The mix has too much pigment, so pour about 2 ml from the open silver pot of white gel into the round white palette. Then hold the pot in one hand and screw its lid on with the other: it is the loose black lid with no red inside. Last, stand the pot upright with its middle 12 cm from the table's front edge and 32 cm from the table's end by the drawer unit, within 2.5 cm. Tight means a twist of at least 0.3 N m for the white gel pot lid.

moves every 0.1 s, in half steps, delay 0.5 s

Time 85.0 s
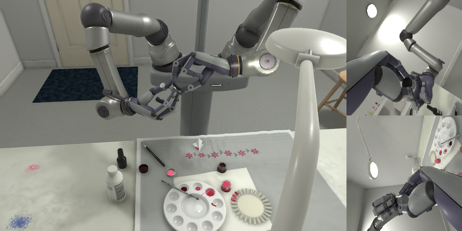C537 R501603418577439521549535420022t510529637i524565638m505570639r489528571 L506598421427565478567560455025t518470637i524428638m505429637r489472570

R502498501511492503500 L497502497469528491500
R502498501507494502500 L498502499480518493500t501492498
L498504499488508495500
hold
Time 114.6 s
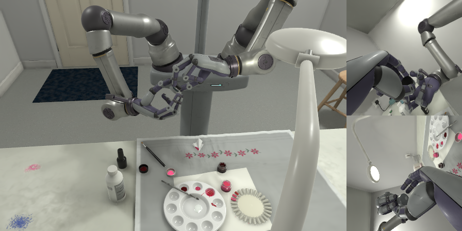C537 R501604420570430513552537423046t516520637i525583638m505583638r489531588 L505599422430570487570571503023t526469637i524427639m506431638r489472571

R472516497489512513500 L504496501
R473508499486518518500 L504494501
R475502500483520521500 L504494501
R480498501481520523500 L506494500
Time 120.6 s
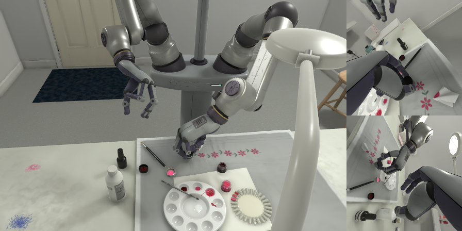C537 R474614406482575436591487460046t516520637i525583638m506583638r489531588 L514647398495600497596506526023t527469637i524427638m505431638r489472571

L500516498502500500500
L500518498504500499500
L500518500
L500512500
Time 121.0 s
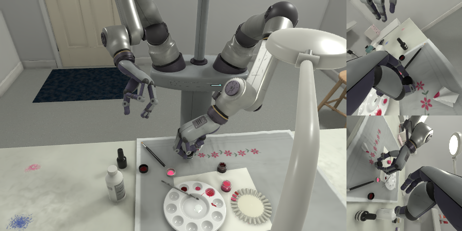C537 R474614406482575436591487460046t516520637i525583638m506583638r489531588 L514647398494600497596506526023t527469637i524427638m506431638r489472571

L500508500
L500506500
hold
hold
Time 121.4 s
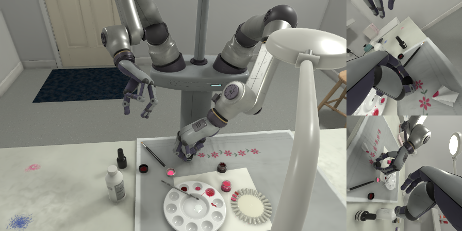C537 R474614406482575436591487460046t516520637i525583638m505583638r489531588 L513651398495600500597505526023t527469637i524427638m505431638r489472571

Lt500481494i498510497m500510495
Lt499482495m500509496
hold
hold
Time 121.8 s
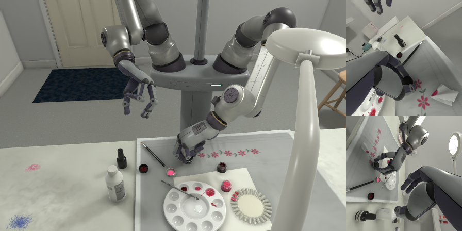C537 R474614406482575436591487460046t516520637i525583638m505583638r489531588 L514652398495600500597505526023t527469637i524427638m505431638r489472571

hold
L500504500
L500506500
hold
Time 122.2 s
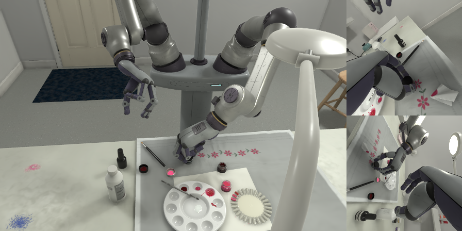C537 R474614406482575436591487460046t516520637i525583638m506583638r489531588 L514653398495600500597505526022t528469637i524427638m506432637r489472571

L500504500t498481494
Lt499478493i498511497m500509496
Lt500476492i498512496m500511495
Lt500475492i498513496
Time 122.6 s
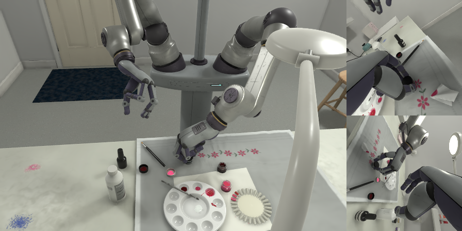C537 R474614406482575436591487460046t516520637i525583638m505583638r489531588 L514653398495600500597505526022t528469637i524427638m505432637r489472571

hold
Lt497476492i498514496
hold
Rt500496501i500505501m500496499
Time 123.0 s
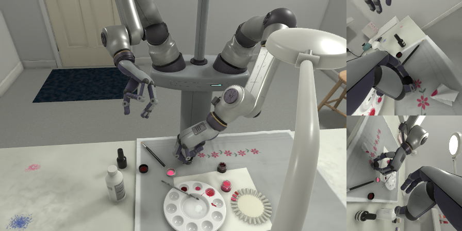C537 R474614406482575436591487460046t516520637i525583638m506583638r489531588 L514653398495600500597505526022t529468636i524427638m505432637r489472571

Rt500487502i501515502m500482493
Rt500476501i502521502m500466479
Rt500473498i502525498m500465472
Rt501480497m500475474
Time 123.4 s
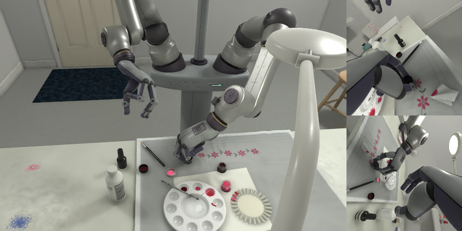C537 R474614406482575436591487460046t516520637i525583638m505583638r489531588 L514653398495600500597505526020t532467636i524427638m505434636r489472571

Rt500490498
Rm500494490
Rm500496493
Rt500506501i500498500 Lt496482495i499511497m500507497
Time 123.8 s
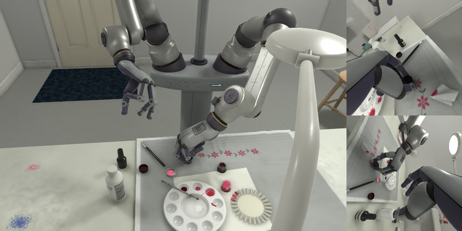C537 R474614406482575436591487460057t516507639i527597640m506564630r489531588 L514653398495600500597505526020t532467636i524427638m505434637r489472571

Rt500512501i499492500 Lt499494499i499504499m500502499
Rt500515501i499487501m500500499 Lt500501500i500499500m500499500
Rt500512500i499487500 Lt500501500m500499500
Rt500511500i499488500 Lt500501500i500498500m500498500
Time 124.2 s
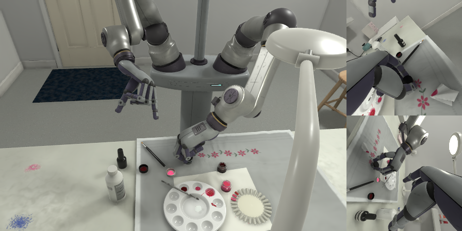C537 R474614406482575436591487460072t516488636i528614638m506539604r489531588 L514653398495600500597505526020t532467636i524427638m505434637r489472571

Rt500512500i499489500 Lt500502500i500498500m500498500
Rt500514500i499488500 Lt497505500i501494500m500492500r500500503
Ri499489500 Lt490512500i501490499m500484500r500499510
Rt500501500i500498500 Lt489511501i501492500m500486501r500499510
